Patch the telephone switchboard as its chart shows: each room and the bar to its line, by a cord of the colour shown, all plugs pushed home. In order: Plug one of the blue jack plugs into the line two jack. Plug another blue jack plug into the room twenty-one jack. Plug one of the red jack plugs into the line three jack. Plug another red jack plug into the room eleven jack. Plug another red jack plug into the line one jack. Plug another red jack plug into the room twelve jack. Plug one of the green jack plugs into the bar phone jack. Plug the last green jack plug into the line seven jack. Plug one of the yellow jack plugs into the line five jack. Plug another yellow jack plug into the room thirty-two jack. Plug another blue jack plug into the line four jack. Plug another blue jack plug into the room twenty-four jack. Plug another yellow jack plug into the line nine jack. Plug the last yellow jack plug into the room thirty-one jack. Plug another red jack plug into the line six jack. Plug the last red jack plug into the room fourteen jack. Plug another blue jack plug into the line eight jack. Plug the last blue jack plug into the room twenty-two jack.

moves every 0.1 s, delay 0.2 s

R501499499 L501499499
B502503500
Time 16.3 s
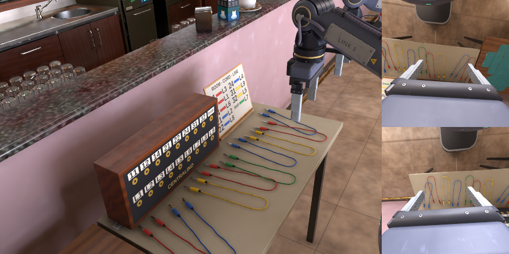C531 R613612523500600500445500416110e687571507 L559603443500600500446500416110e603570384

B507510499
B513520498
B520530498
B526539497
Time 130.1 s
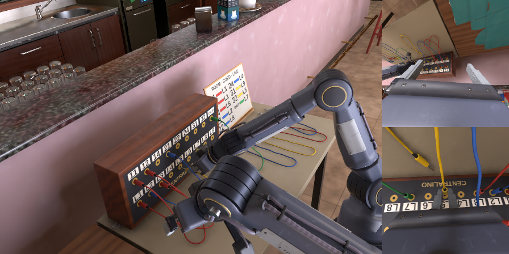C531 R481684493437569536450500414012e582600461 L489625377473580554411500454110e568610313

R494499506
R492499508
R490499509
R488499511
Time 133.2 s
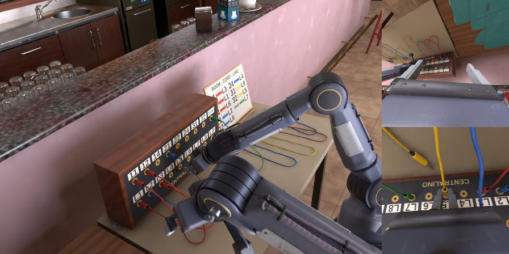C531 R479685495441570540443500418012e579601460 L489625377473580554411500454110e568610313

R494499505501500501500
R495498505
R493499507501500502500
R491499508
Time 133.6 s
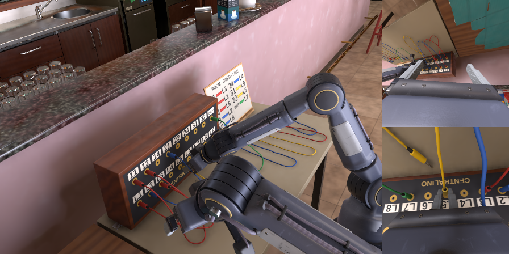C531 R478685495442570541443500418012e577602461 L489625377473580554411500454110e568610313

R491499508
R490499509
R491499508
hold
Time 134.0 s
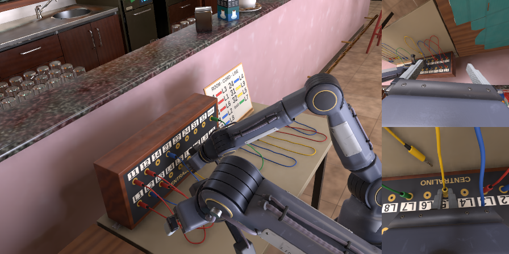C531 R476685496441570541443500418012e576603462 L489625377473580554411500454110e568610313

R495499505501500502500
hold
hold
R498499503
R500499501501500502514
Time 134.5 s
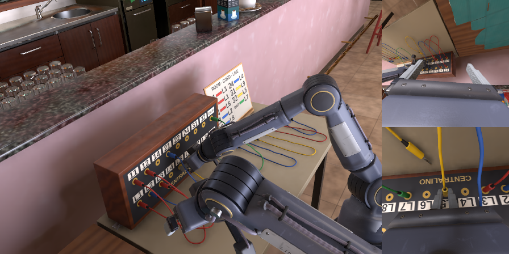C531 R475685497441570541443500418012e575603463 L489625377473580554411500454110e568610313

R501499501
hold
hold
hold
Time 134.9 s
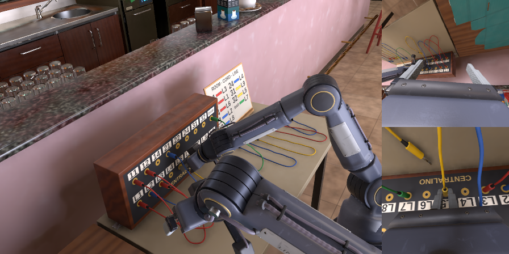C531 R475685497441569541443500418012e576603462 L489625377473580554411500454110e568610313

hold
hold
hold
R507495495500499500500
R514490490500498499500
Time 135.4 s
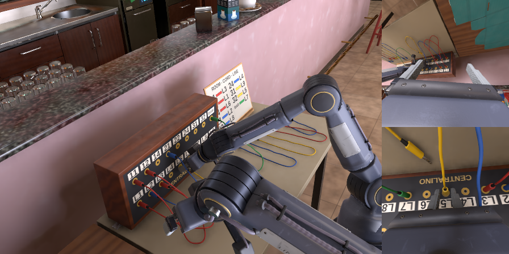C531 R475685498440569541443500418026e575603461 L489625377473580554411500454110e568610313

R522485486500496499500
R525484485499494498500
R526485491498490496500
R524489500498487495500
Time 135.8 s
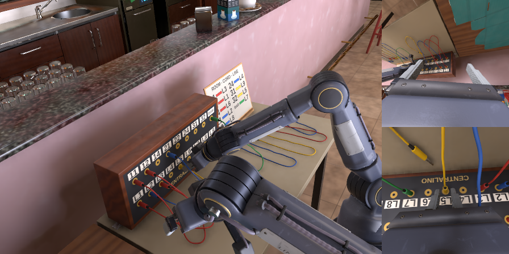C531 R480681494439569539446500416026e581600461 L489625377473580554411501454110e568610313

R521498507498485494500
R518507509497484494500
R515514509497484494500
R514519509498483494500
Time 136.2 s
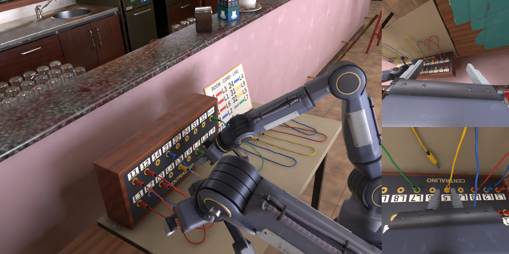C531 R489677493438574527461502408026e594597472 L489625377473580554411500454110e568610313

R513524508498484495500
R512528507498485495500
R509527505498489496500
R504521502499494498500
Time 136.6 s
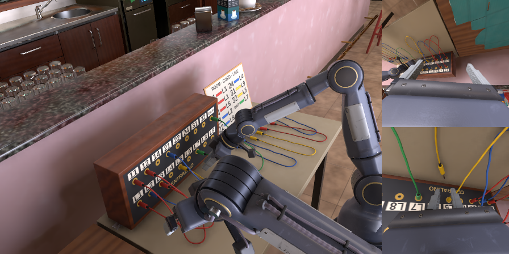C531 R495685497440580511483501401026e598601485 L489625377473580554411500454110e568610313

R502511500
R501504500
hold
hold
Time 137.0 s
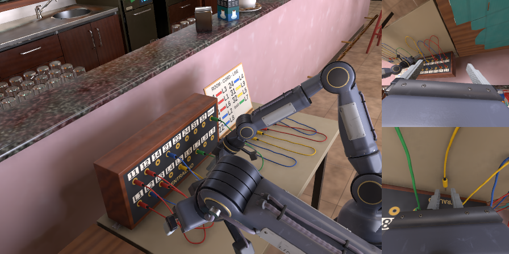C531 R497694499443582503494500400026e597605491 L489625377473580554411500454110e568610313

hold
R499507499500501500500
R497515499500503500500
R497519499
R498516500
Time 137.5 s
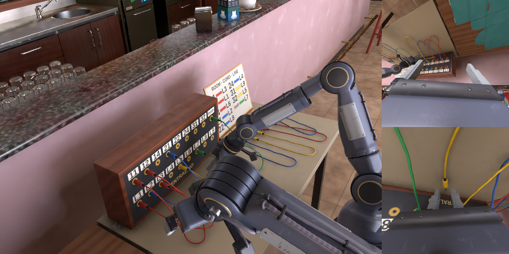C531 R497695499443582504493500400026e596605491 L489625377473580553411500454110e568610313

R500509501
hold
R501499500
R501499499500500500474
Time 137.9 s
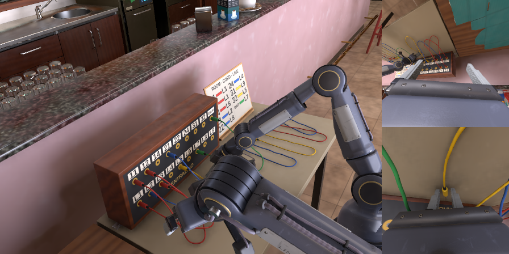C531 R495702498443582505491500400026e591607491 L489625377473580553411500454110e568610313

hold
hold
hold
hold
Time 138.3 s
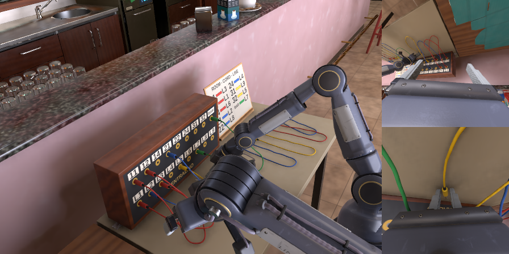C531 R495702498443582505491500400015e591607491 L489625377473580553411500454110e568610313

hold
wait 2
R501490500500502500500
R501479501500504500500
R502465502500506500500
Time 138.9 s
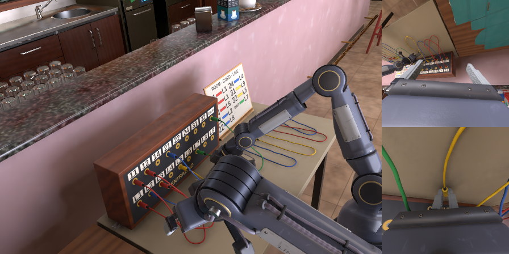C531 R495702498443582505491500400012e591607491 L489625377473580553411500454110e568610313

R503456505500509500500
R506451509500512500500
R509449514500515500500
R514453521500516500500
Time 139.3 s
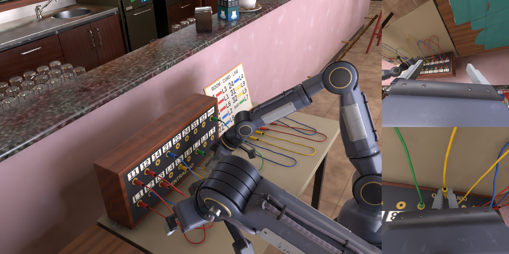C531 R496687500444582511480500402012e596603486 L489625377473580553411500454110e568610313

R518455526501516500500
R521459531500516500500
R521463533500516500500
R518479532500513500500
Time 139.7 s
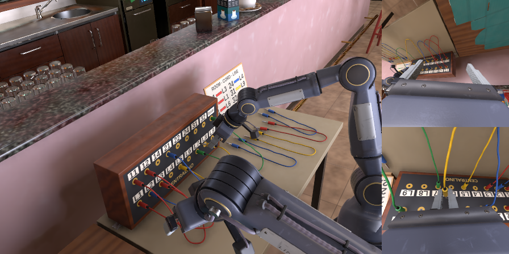C531 R502667509448582524459500409012e605598481 L489625377473580553411500454110e568610313

R514495529501510500500
R504505523
R495507515500502500500
R494505507
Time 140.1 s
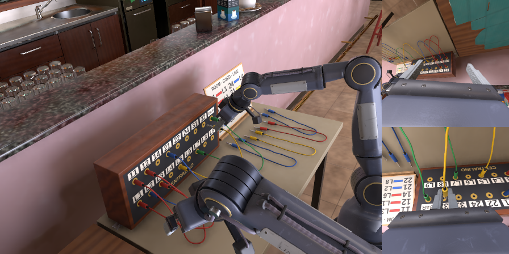C531 R508660522453582532444500417012e609597480 L489625377473580554411500454110e568610313

R498502502
hold
hold
hold
R500499500
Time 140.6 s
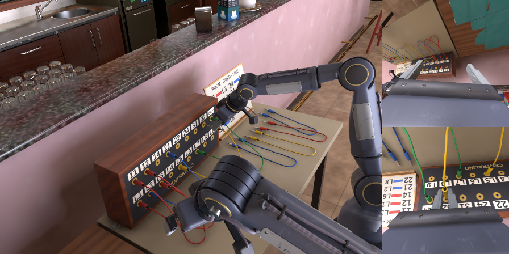C531 R506663525453582533443500418012e606598481 L489625377473580553411500454110e568610313

R500499501
R499499502
R497499503
R496499503
R496500504
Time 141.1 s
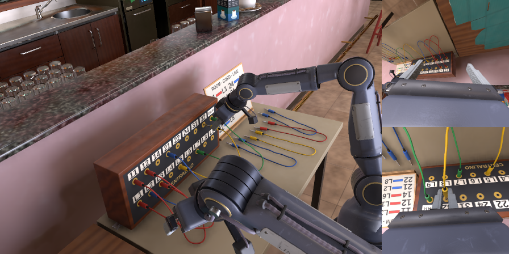C531 R505662526453582532443500418012e605598481 L489625377473580553411500454110e568610313

R496499504
R496499504
R496499503
R496499503
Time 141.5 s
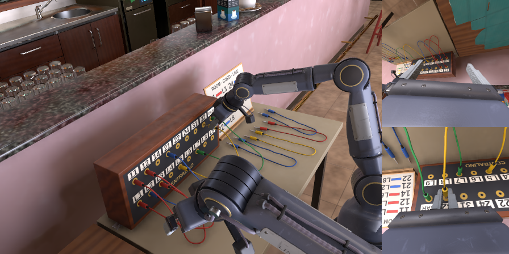C531 R503662527453582532443500418012e603599482 L489625377473580553411500454110e568610313

R495500504
R495500505
R495500504
R495500505
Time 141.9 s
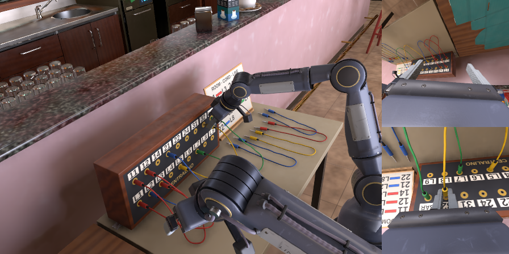C531 R501662529453582532443500418012e601600483 L489625377473580554411500454110e568610313

R494500506
R492500506
R491500507
R492500506
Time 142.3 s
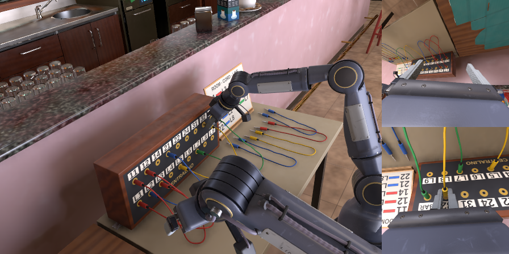C531 R500662529454583532443500418012e599601484 L489625377473580554411500454110e568610313

R494500505
hold
hold
R498500502
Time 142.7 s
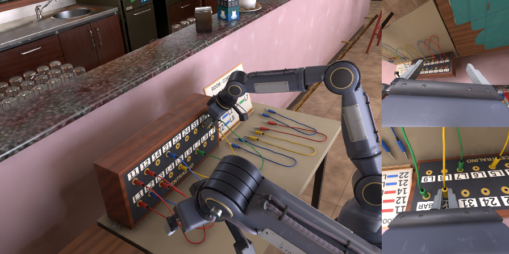C531 R498662530454583532443500418012e597601484 L489625377473580554411500454110e568610313

R500500501501500502514
R501500500
hold
hold
R501499500
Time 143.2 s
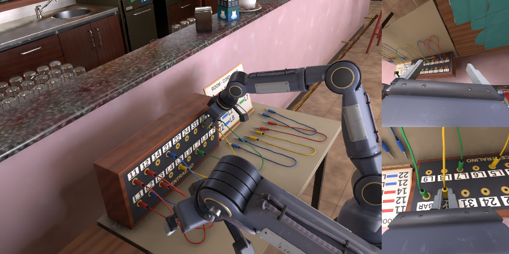C531 R498663530453582532443500418019e598601484 L489625377473580553411500454110e568610313

hold
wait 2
R507492495
R513484490
R522478484501501501500
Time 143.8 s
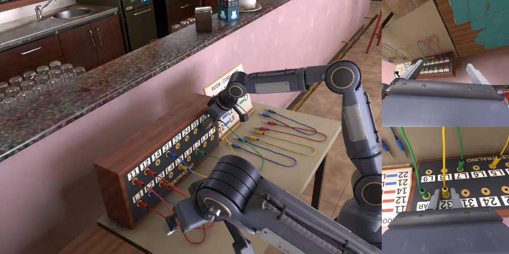C531 R498662531453582532443500418026e598601484 L489625377473580553411500454110e568610313

R529480485502501501500
R537486502503502503500
R540494523504503505500
R538505537504503506500
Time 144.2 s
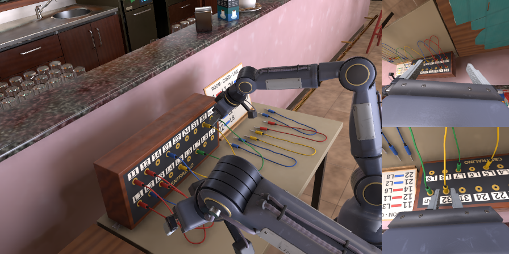C531 R506655526452581534442500418026e608597480 L489625377473580554411500454110e568610313

R534515539505503505500
R526530532505503505500
R518541523505503506500
R514550518504504506500
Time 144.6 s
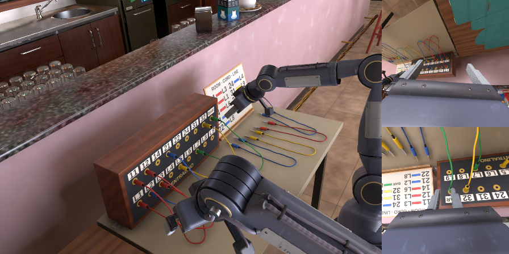C531 R521657539448575541439500421026e619596479 L489625377473580554411500454110e568610313

R511551514504503505500
R508547509504502504500
R506544506503502503500
R504535503502501502500
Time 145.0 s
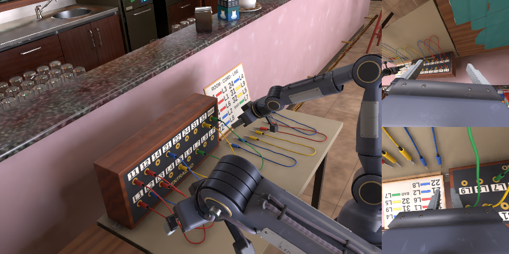C531 R527676547444568548435500424026e616597481 L489625377473580554411500454110e568610313

R502526502
R502517501501501501500
hold
R501500500
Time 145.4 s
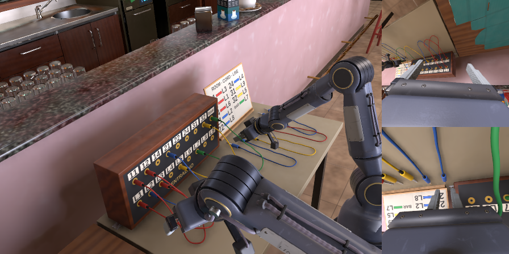C531 R528692549443565550434500425026e600599480 L489625377473580553411500454110e568610313

hold
hold
R500500500
R499505502
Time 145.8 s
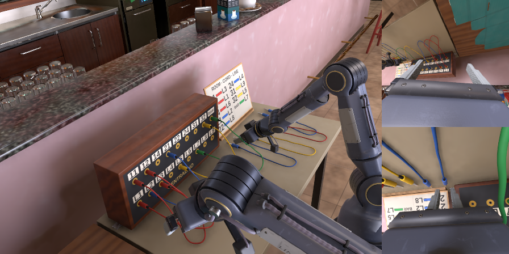C531 R529694549443564551433500425026e597599479 L489625377473580553411500454110e568610313

R498511503
R498513503
R499512503
R499511502
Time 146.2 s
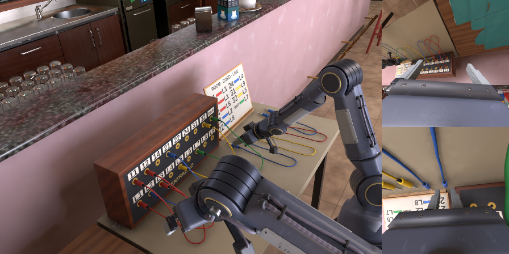C531 R528697550443564551434500425026e594600480 L489625377473580553411500454110e568610313

R500510501
R500506501
hold
hold
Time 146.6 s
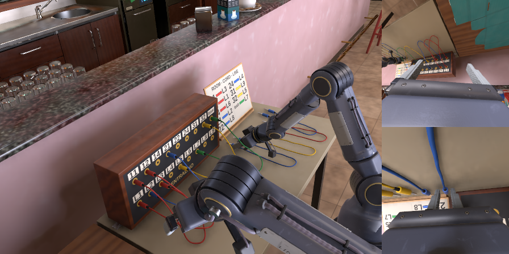C531 R527701551443564551433500425026e589602481 L489625377473580553411500454110e568610313

R501499499500500500474
hold
hold
hold
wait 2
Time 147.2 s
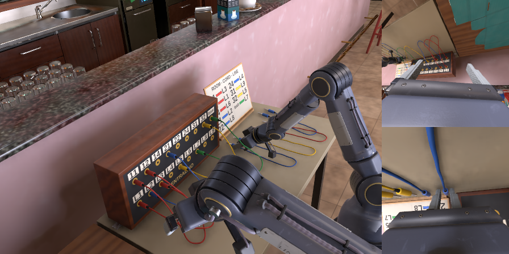C531 R527702551443564551433500425014e588603481 L489625377473580553411500454110e568610313

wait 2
R501489499
R502478497500499500500
R502464494
R501456493499499500500
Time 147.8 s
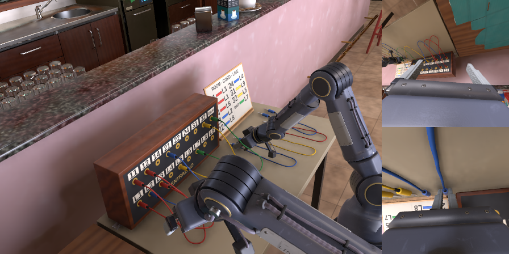C531 R527701551443564551433500425012e590602481 L489625377473580553411500454110e568610313

R498450490499498500500
R497447489500498500500
R495446488501498500500
R493448486500498500500
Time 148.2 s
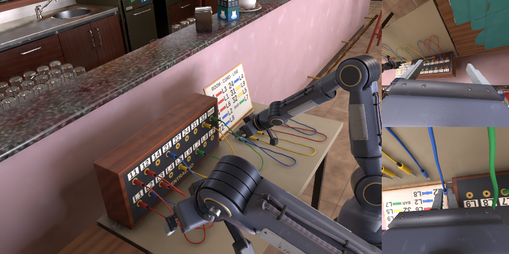C531 R527684548442565549435500424012e610597481 L489625377473580554411500454110e568610313

R489451481500498500500
R484458474500497500500
R476469466
R472483461500498500500
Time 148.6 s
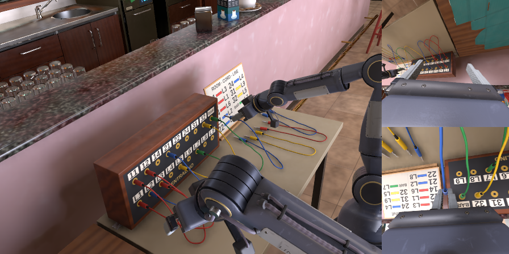C531 R525662542441565548437500422011e623596478 L489625377473580553411500454110e568610313

R468491456500498500500
R468497457500498500500
R467502456500498501500
R469505457500498501500
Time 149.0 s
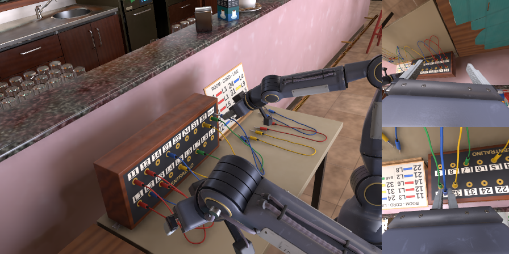C531 R514653526439565546439500420011e622595476 L489625377473580553411500454110e568610313

R469510457500498500500
R469514458500498500500
R469519459
R470523461
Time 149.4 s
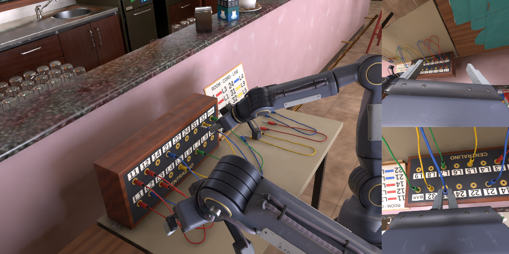C531 R501655507438564545442500419011e612595474 L489625377473580553411500454110e568610313

R470528466e461506492
R471531473500499500500
R475534481
R480534486
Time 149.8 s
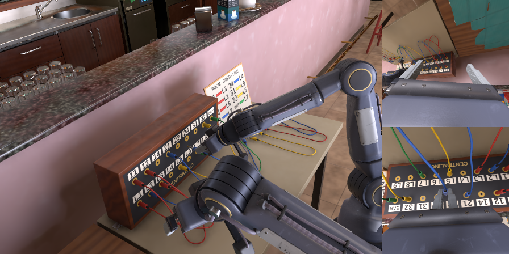C531 R488665491438564544442500418011e597596470 L489625377473580553411500454110e568610313

R486528489
R489522488
R491517489
R493515492
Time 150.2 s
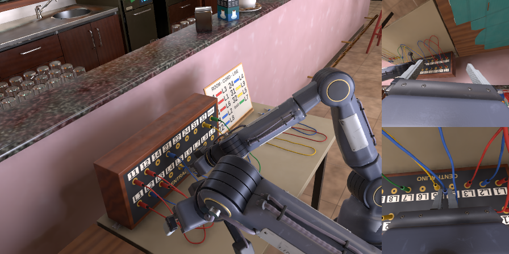C531 R479678484437564544443500418011e583600465 L489625377473580553411500454110e568610313

R496509496
hold
hold
hold
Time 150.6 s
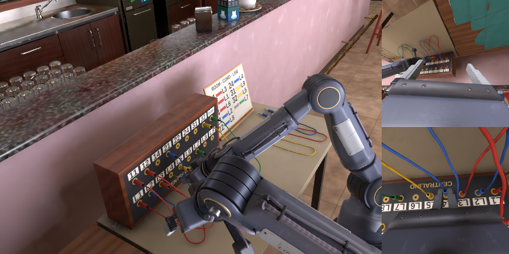C531 R476685480437564544443500418011e577603462 L489625377473580554411500454110e568610313

hold
hold
R500498501
R499498502
R498499503
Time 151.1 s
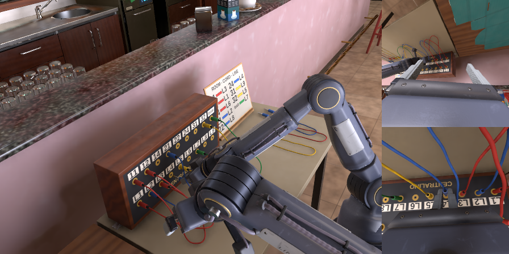C531 R476685480437564544443500418011e577603462 L489625377473580554411500454110e568610313

R497499504
R496499504
R496499504
R496499504
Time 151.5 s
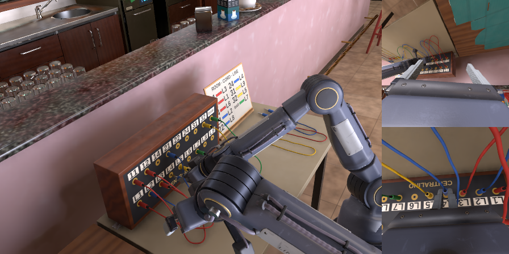C531 R474685481437564544443500418011e576603463 L489625377473580554411500454110e568610313

R497499504
R497499504
R496499504
R496499504
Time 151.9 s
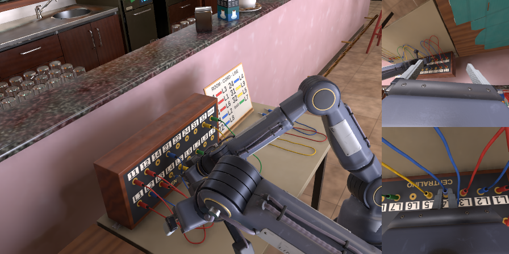C531 R472685483437564544443500418011e575604464 L489625377473580554411500454110e568610313

R495499505
R495499505
R495499505
R494499505
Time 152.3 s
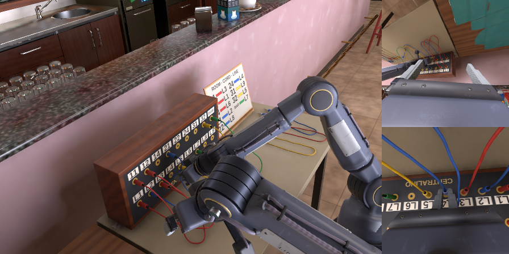C531 R471685484437565544443500418011e574605464 L489625377473580554411500454110e568610313

R493499506
R492499507
R492499508
R494499506
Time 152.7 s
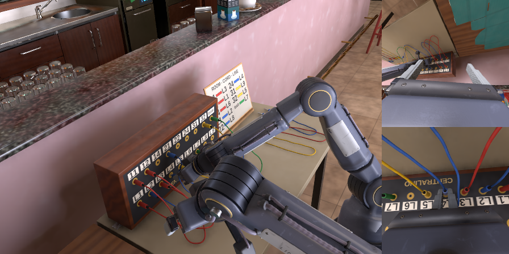C531 R469685485438565544443501418011e573606465 L489625377473580554411500454110e568610313

hold
hold
R499498502
R501498500500500501515
hold
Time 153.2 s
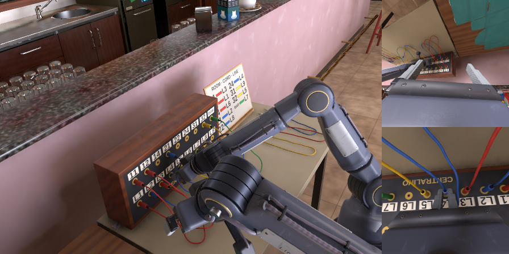C531 R468685486438565543443500418011e572606466 L489625377473580554411500454110e568610313

hold
R502499500
hold
hold
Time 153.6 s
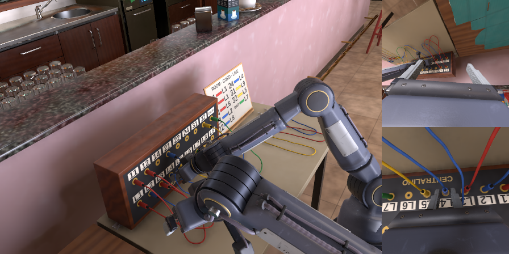C531 R468684486437565543443500418026e572606465 L489625377473580554411500454110e568610313

hold
R508496495
R515492490500500500508
R521488488
R524487491500502500500
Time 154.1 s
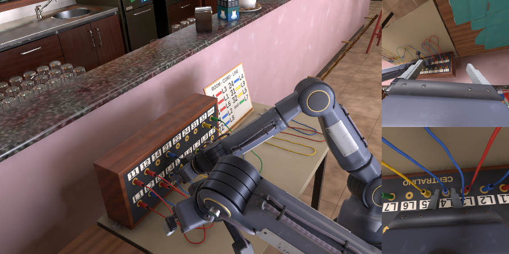C531 R468684486437565543443500418026e573605465 L489625377473580554411500454110e568610313

R526483499499504500500
R528477509498507499500
R527468517498509499500
R525462523497510498500
